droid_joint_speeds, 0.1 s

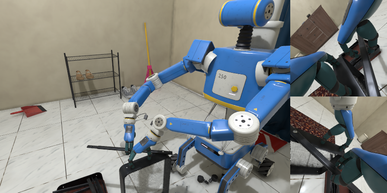R joints 36 49 -46 82 74 -46 -22, 609 -202 369, 0 0 -100, 68 74 0, 29, tips 15 25 124, 21 69 125, 4 69 125. L joints 60 12 -72 69 26 -64 71, 615 -101 374, 1 -1 -100, -99 14 -1, 78, tips 15 0 124, 21 -93 126, 4 -93 125. Torso joints 205. Base. Camera 956 411 983, -54 -74 -40, -81 59 0

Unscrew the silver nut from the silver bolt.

[0.00, 0.00, 0.00, 0.00, 0.00, 0.00, 0.00, 0.71, 0.001, 0.026, 0.000, 0.005, -0.054, 0.000, 0.000, -0.050, 0.000, 0.00, 0.00, 0.00, 0.00, 0.00, 0.00, 0.00, 0.18, 0.000, 0.000, 0.000, 0.000, 0.000, 0.000, 0.000, 0.000, 0.000, 0.000, 0.000, 0.000, 0.00]
